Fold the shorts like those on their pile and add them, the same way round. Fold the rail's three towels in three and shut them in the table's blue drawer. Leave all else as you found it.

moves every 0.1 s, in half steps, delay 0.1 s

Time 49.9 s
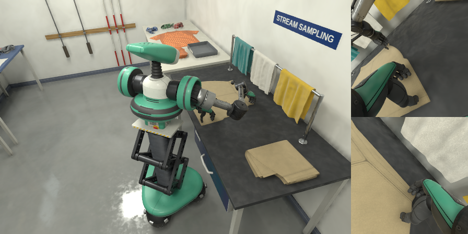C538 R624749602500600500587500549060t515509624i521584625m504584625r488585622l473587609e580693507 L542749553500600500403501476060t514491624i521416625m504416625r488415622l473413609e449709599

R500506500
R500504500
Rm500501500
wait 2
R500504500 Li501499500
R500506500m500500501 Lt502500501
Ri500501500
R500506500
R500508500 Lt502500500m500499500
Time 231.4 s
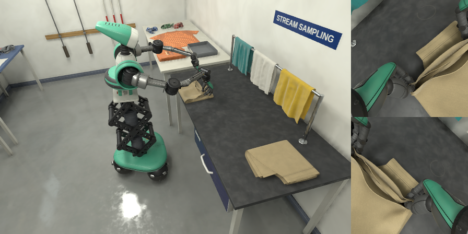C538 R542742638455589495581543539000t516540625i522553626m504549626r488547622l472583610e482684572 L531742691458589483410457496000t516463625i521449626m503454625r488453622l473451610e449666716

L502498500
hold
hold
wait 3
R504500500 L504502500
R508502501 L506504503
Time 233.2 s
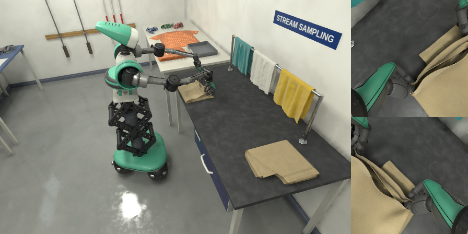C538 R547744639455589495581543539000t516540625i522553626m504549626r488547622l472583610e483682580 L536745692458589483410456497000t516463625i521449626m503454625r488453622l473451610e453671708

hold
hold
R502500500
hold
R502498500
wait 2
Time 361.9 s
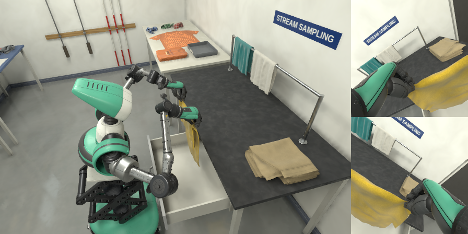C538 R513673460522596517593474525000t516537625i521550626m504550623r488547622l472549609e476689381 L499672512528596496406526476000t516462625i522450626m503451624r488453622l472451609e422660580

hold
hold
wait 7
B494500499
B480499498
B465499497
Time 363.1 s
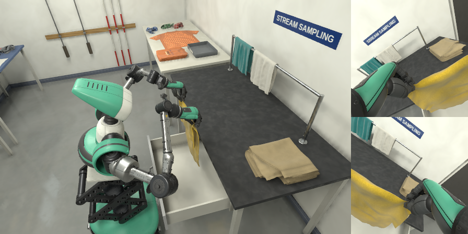C538 R512673460522596517593474525000t516537625i521550626m504550624r488547622l472549609e475689380 L499673512527596496406526476000t516462625i522450626m503451624r488453622l472451609e421660580

B455499496
B454499495
B463498496
B479499498
hold
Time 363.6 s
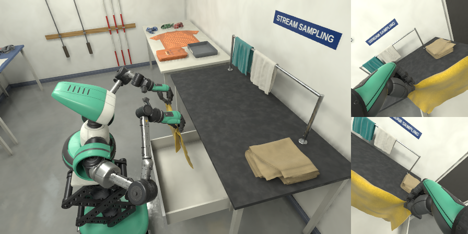C538 R490672452523596517593473524000t516537625i521550626m504550624r488547622l472549609e454689373 L477671504528596496406527478000t516462625i522450626m503451624r488453622l472451609e403660574

hold
hold
hold
R492494497
hold
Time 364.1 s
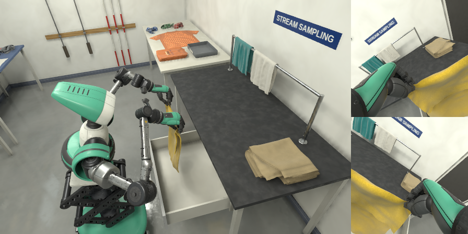C538 R491673452522596517594474524000t516537625i521550626m504550624r488547622l472549609e453689373 L478672504527596495406526478000t516462625i522450626m503451624r488453622l472451609e402660573

hold
hold
hold
hold
hold
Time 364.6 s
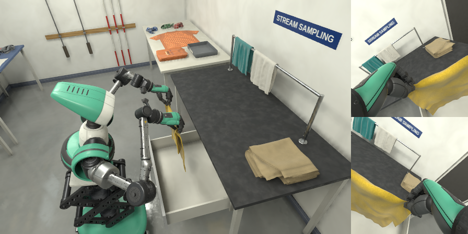C538 R491673452522596517594474524000t516537625i521550626m504550624r488547622l472549609e453689373 L478672504527596495406526478000t516462625i522450626m503451624r488453622l472451609e402660573

R500500500 L500500500
hold
hold
hold
hold
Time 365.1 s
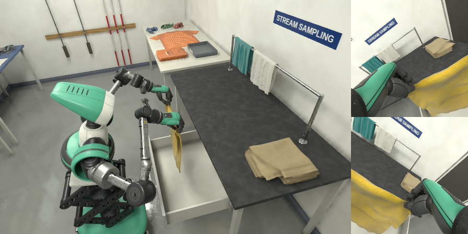C538 R491673452522596517594474524000t516537625i521550626m504550624r488547622l472549609e453689373 L478673504527596495406526478000t516462625i522450626m503451624r488453622l472451609e402660573

hold
hold
hold
hold
hold
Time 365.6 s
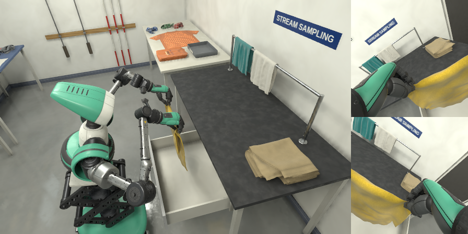C538 R491673452522596517594474524000t516537625i521550626m504550624r488547622l472549609e453689373 L478672504527596495406526478000t516462625i522450626m503451624r488453622l472451609e402660573

hold
hold
hold
hold
hold
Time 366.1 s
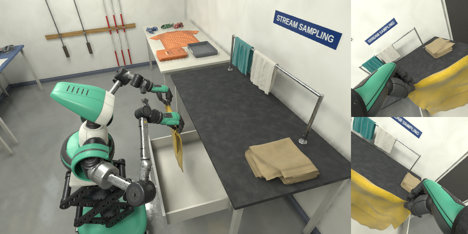C538 R491673452522596517594474524000t516537625i521550626m504550624r488547622l472549609e453689373 L478672504527596495406526478000t516462625i522450626m503451624r488453622l472451609e402660573

hold
hold
hold
hold
hold
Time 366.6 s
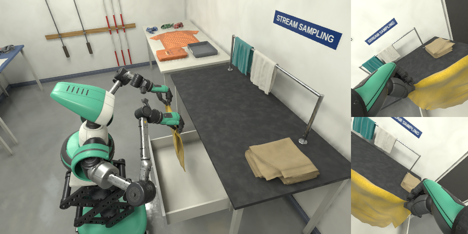C538 R491673452522596517594474524000t516537625i521550626m504550624r488547622l472549609e453689373 L478672504527596495406526478000t516462625i522450626m503451624r488453622l472451609e402660573

hold
hold
hold
hold
hold
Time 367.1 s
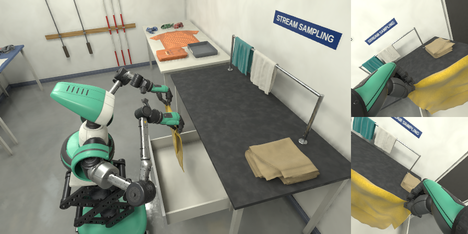C538 R491673452522596517594474524000t516537625i521550626m504550624r488547622l472549609e453689373 L478672504527596495406526478000t516462625i522450626m503451624r488453622l472451609e402660573

hold
hold
hold
R498508500 L498508500
R498516500 L498518500
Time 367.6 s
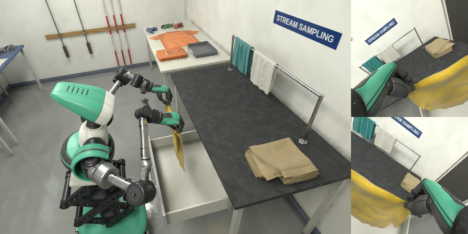C538 R491673452522596517594474524000t516537625i521550626m504550624r488547622l472549609e453689373 L478672504527596495406526478000t516462625i522450626m503451624r488453622l472451609e402660573

R500526500500500502500 L500526500500500502500
R500530500 L500528500
R500534500 L498534500
R500536500500498502500 L498536500
R500538500 L498540500500500502500
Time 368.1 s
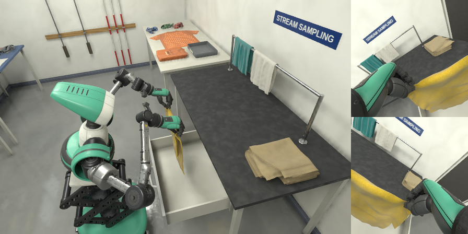C538 R491680452522596517594475524000t516537625i521550626m504550624r488547622l472549609e451692370 L478679504527596495406525478000t516462625i522450626m503451624r488453622l472451609e402662574

R500540500 L498542500
R500542500498500502500 L498542500500498502500
R498544500 L498542500500498502500e497510508
R500542500500500502500 L500544500500500502500
R500542500 L500542500500500502500
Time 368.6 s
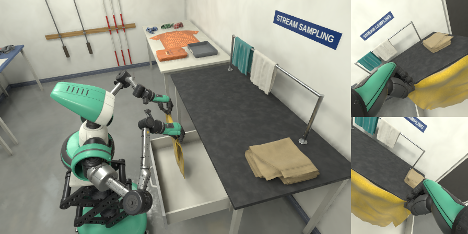C538 R491691452520597516594477525000t516537625i521550626m504550624r488547622l472549609e448697367 L477690504525597495406523477000t516462625i522450626m503451624r488453622l472451609e402666576

R500540500500500502500 L498540498500500502500
R500538500e484506484 L498538500
R500534500500498502500e486504486 L498536500500500502500
R498530500 L498530500
R498528500 L498528500
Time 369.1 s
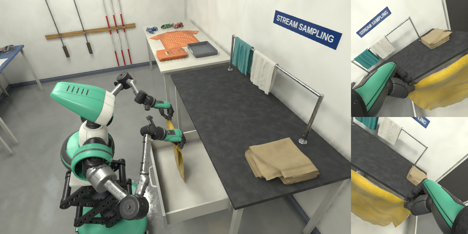C538 R491701452518597516594478525000t516537625i521550626m504550624r488547622l472549609e445700363 L477701504524597495405522477000t516462625i522450626m503451624r488453622l472451609e403670577

R500522500 L500522500
R500512500
R500504500500500502500
hold
hold
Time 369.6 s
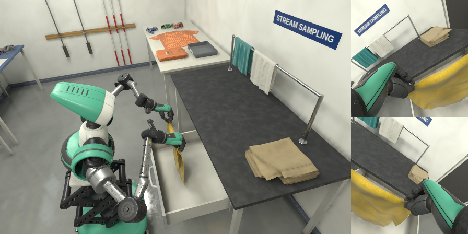C538 R491706452517597516594479526000t516537625i521550626m504550624r488547622l472549609e443702362 L477706504523597495405521477000t516462625i522450626m503451624r488453622l472451609e403672578

hold
R498498500
hold
hold
hold
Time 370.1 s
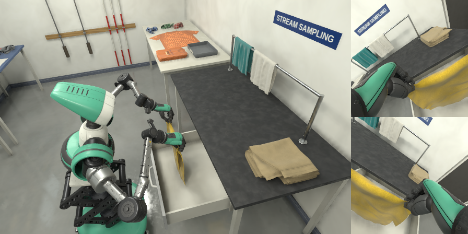C538 R491706452517597516594479526000t516537625i521550626m504550624r488547622l472549609e443702362 L477705504523597495405521477000t516462625i522450626m503451624r488453622l472451609e403672578

hold
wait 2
R502502500 L500504500
R504506500 L502508502
R504510500 L506510503
R506510501498500498500 L508512503
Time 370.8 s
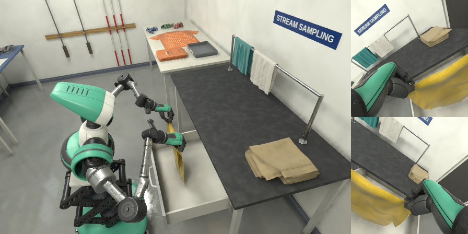C538 R491707452517597516594479526000t516537625i521550626m504550624r488547622l472549609e443702362 L477706504523597495405522477000t516462625i522450626m503451624r488453622l472451609e403672578

R510512503 L510514503500500502500
R512514503 L512514503
R514516504 L516514504
R518516504 L518516504
R523516507 L523518507
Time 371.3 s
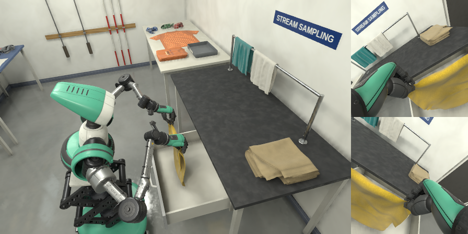C538 R494710452518597515594479526000t516537625i521550626m504550624r488547622l472549609e443704362 L480710505522597495405521477000t516462625i522450626m503451624r488453622l472451609e404674578

R529516508 L529518510e506506497
R535518510 L535520510e509506495
R539522511 L537522511e511506493
R541526509 L539526511
R539530509 L541528511
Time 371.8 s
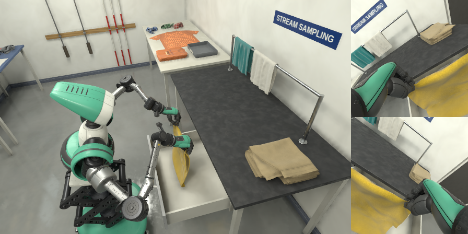C538 R502715455518597515594479526000t516537625i521550626m504550624r488547622l472549609e445706365 L488715507522597495405520477000t516462625i522450626m503451624r488453622l472451609e407676577

R539532511 L539530511
R539534511 L537534511
R537534509 L537536511
R535534508 L537536511500498498500
R535534508 L535534508
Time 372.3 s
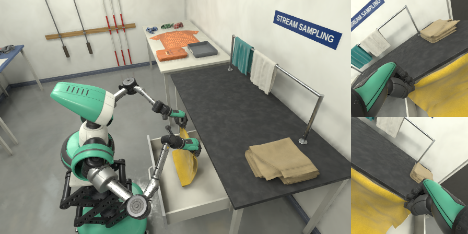C538 R512724457518597515594479526000t516537625i521550626m504550624r488547622l472549609e447710369 L499724510522597495405520477000t516462625i522450626m503451624r488453622l472451609e410681575

R533532508502502496500 L531532508500500496500e511510491
R531532510 L531532510
R529532508 L529532510
R527532507500500498500 L527532507
R528530505 L525530507500498498500
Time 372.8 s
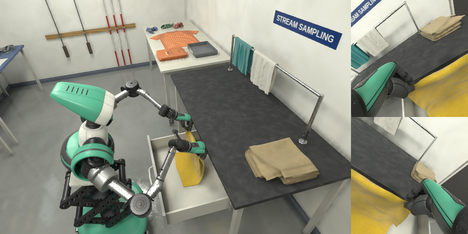C538 R521733460519597516594478525000t516537625i521550626m504550624r488547622l472549609e448714373 L507733512524597495405522477000t516462625i522450626m503451624r488453622l472451609e414684572

R523528507500500498500 L523528507
R521526507 L521526507500500496500
R518524504500500498500e503504506 L519524506
R516522504e502502504 L516522504
R516518504502500496500 L514518504
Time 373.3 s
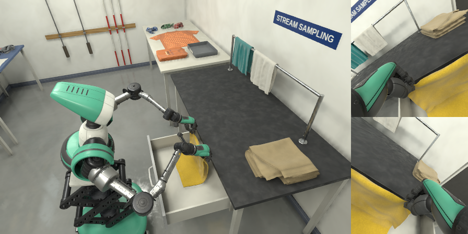C538 R527741461520597516594477526000t516537625i521550626m504550624r488547622l472549609e449716376 L514740514525597495406523476000t516462625i522450626m503451624r488453622l472451609e416689570

R512516503 L512516503
R506510501
L502502500
hold
hold
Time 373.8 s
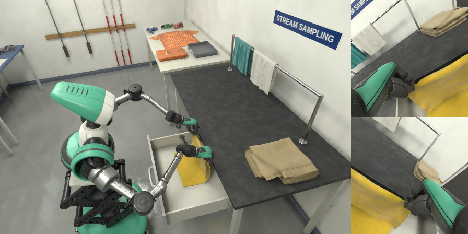C538 R530744462521596517593475525000t516537625i521550626m504550624r488547622l472549609e449717377 L516744514525597495406524476000t516462625i522450626m503451624r488453622l472451609e417690569

hold
hold
hold
hold
hold
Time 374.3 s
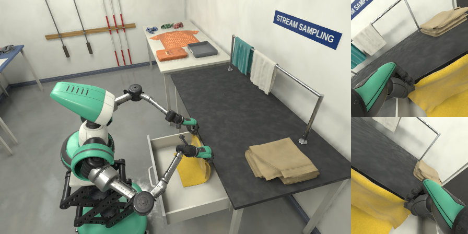C538 R530744462521596517593475525000t516537625i521550626m504550624r488547622l472549609e449717377 L516744514526597495406524476000t516462625i522450626m503451624r488453622l472451609e418690569

hold
R498504500 L496504500
R494510501 L494510501
R490516501 L490516501
R488520501500500502500 L488518499500500498500e498502504
R486524498 L484524498
R482526498 L484526498
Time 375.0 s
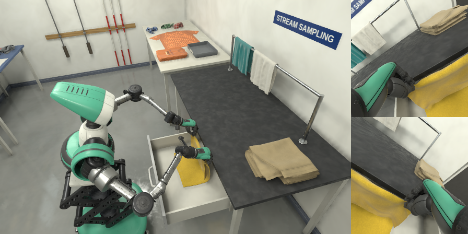C538 R528747462521596517594475525000t516537625i521550626m504550624r488547622l472549609e449719376 L515747514526596495406524476000t516462625i522450626m503451624r488453622l472451609e417691569

R478530495 L478532495
R475536493500500502500 L475534493500500502500
R471538492 L471538492
R469540492 L469540492500500502500
R467540492498500502500 L467540492500500502500
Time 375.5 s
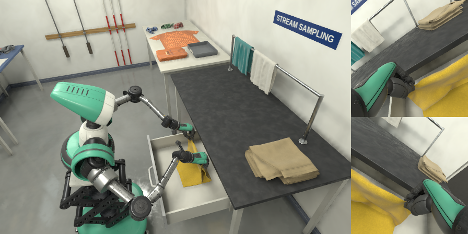C538 R523756461520597517594477525000t516537625i521550626m504550624r488547622l472549609e445722373 L509755513526597495406524476000t516462625i522450626m503451624r488453622l472451609e415695571

R469538492498500504500 L469538492500500502500e496510503
R471534492e488500486 L471534492500500504500
R471532492500500504500 L471532492
R473528493 L473530493500500504500
R475526493500500504500 L475526493
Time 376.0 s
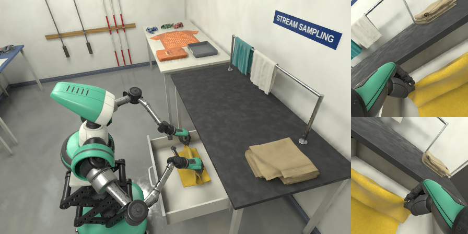C538 R514766459517597516594479526000t516537625i521550626m504550624r488547622l472549609e441723369 L501765511523597495405522476000t516462625i522450626m503451624r488453622l472451609e414698572

R478522495 L479520493500500502500
R484516496 L482518496500500502500
R490510497 L490510499
hold
hold
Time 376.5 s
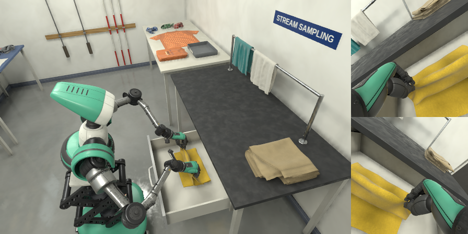C538 R510771457516598515595481526000t516537625i521550626m504550624r488547622l472549609e438724367 L496771510522598495405520476000t516462625i522450626m503451624r488453622l472451609e413701572

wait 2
R492506499 L492506499
R484514498500500502500 L484514498500502500500
R478522497 L478522497500502502500
R474524497 L476524497
R470526496 L474526497500502502500
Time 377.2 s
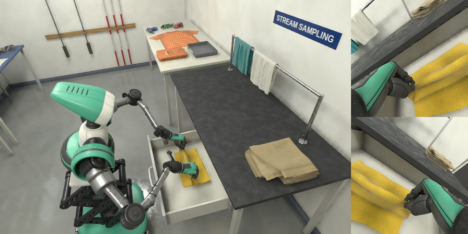C538 R507774457515598515595482526000t516537625i521550626m504550624r488547622l472549609e437725367 L493773509521598494405519477000t516462625i522450626m503451624r488453622l472451609e412703573

R468528496498500502500 L472528497
R468528496 L470528494498502502500e493508505
R468526494500502504500 L468528496
R468524494 L470524496500502504500
R470520494500502502500 L472522495
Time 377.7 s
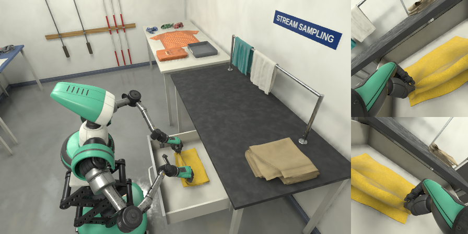C538 R499781456513598514595483526000t516537625i521550626m504550624r488547622l472549609e434727364 L486780508520598493404518478000t516462625i522450626m503451624r488453622l472451609e410706574

R472520497498500504500 L476518495500502504500
R476518497 L476518495
R480514498500500502500 L480514498500502502500
R482510496500502502500 L484510498500502502500
L492504499
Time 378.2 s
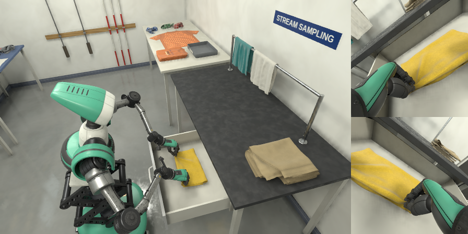C538 R492786455511598514596486525000t516537625i521550626m504550623r488547622l472549609e431728363 L479786507517598493403515479000t516462625i522450626m503451624r488453622l472451609e408708575

R496502500
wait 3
Rt505541477 Lt505460478m502509495
Rt503529486i498486493m501499498r499506500l499505501 Lt503471486i498515493m501502497r499494500l499495501
R500498500t500505497i500505499m500512501r499513501l498516501 Lt500496497i499495499m500488500r499484501l499486501
Rt499487500i499514499m500516501r500521500l500522500 L500498500500498500500t500514500i501483501m500482501r499477500l500479501
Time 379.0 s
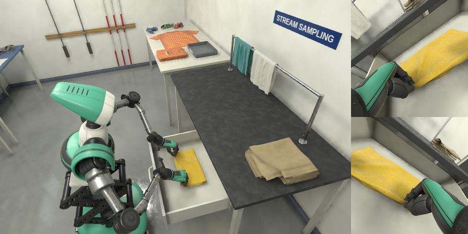C538 R491787455511599513596486524000t516537624i522552626m504552623r487551622l472552610e431729363 L478786507516598492403514480000t514462624i519448626m503449624r487450622l471448610e408709575

R500496500t499483500i499518500m500517502 L500496500t501517500i503481499m501484501r500482500l501484500
R500494500t500482500i499518499m500512501r501508499 Lt500518501i502484499m501487501r501491499l501493499
R500492500502500498500t500493500i500509500m500506501r500505499l501504500 L500494500t500507500i500494499m501494500r501496499l501495499
R498492498t500499500i500502500 L498492500t500501500
R498488498e505488495 L498486500r500499500
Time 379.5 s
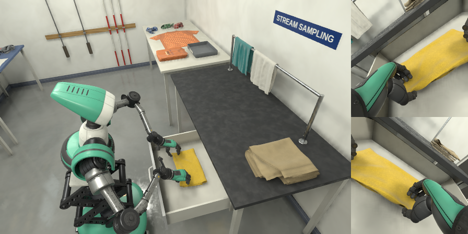C538 R491785455511598514596486524036t515521624i521573625m504571625r488570621l472573609e431728362 L478785507516598493403514479036t515479624i521428625m504429625r488429621l472428609e408708575

R498482500e506486497 L498480500
R500474502500498500500 L500474500
R502464500 L500466500500498500500e500480504
R506450499500498498500 L502450502500498498500e497474508
R512434499500498496500 L505434507500498496500e495468511
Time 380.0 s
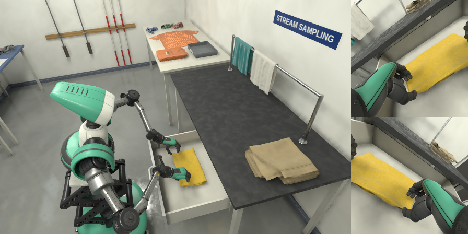C538 R491779454511598514596485525035t515522624i521572625m504572626r488572621l473574609e431725361 L478779507516598493403514478034t515478624i521428625m504429625r488428621l473426609e407706576

R514426498500498496500 L507426511500496496500e492466513
R516420500500498496500 L509422511e490466513
R518424498500498496500 L509424509500498498500e491466509
R518428500 L511428509500498496500
R516432500502500498500 L513432512
